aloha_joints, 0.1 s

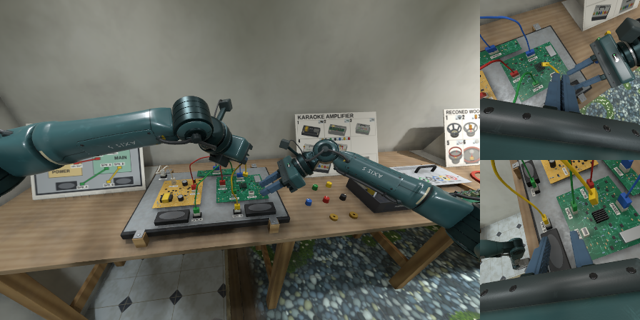R joints 66 53 -62 97 -69 62 -46, 505 -138 123, 13 75 -64, 98 -18 -1, 33. L joints 102 22 -85 104 -109 62 47, 504 -66 235, 53 -48 -70, -67 -74 1, 2. Torso joints 309. Base. Camera 119 -11 461, 86 -11 -51, -13 -99 0
[1.776, 0.386, -1.492, 1.811, -1.897, 1.086, 0.829, 0.02, 1.146, 0.932, -1.080, 1.697, -1.202, 1.087, -0.804, 0.30, 0.309, 0.000, 0.000, 0.000]

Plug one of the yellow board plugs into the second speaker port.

[1.749, 0.421, -1.478, 1.842, -1.848, 1.039, 0.710, 0.00, 1.144, 0.968, -1.074, 1.700, -1.215, 1.073, -0.776, 0.30, 0.309, 0.000, 0.000, 0.000]
